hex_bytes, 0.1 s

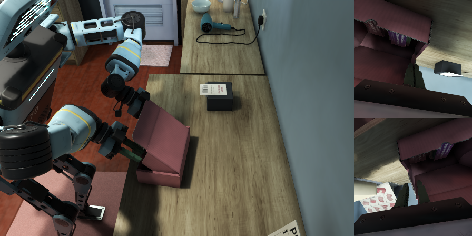R -150 769 615, 77 62 -14, 22 -5 97, 22. L -89 787 810, 77 63 -13, 12 5 99, 2. Base. Camera 914, -2 70 71, 100 3 0

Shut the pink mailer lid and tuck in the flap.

7F87DA7AF7FF81B808CC9800800800800800800FFB800800800
